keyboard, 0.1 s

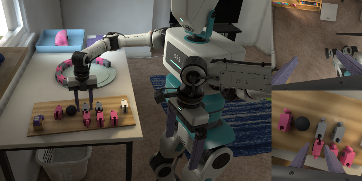R -223 735 1009, 0 100 0, 96 0 27, 50. L 151 545 557, 0 100 0, -37 0 93, 128. Base. Camera 821, 2 53 85, 100 -3 0

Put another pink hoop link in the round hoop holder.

R> d2 f3 s5 e1
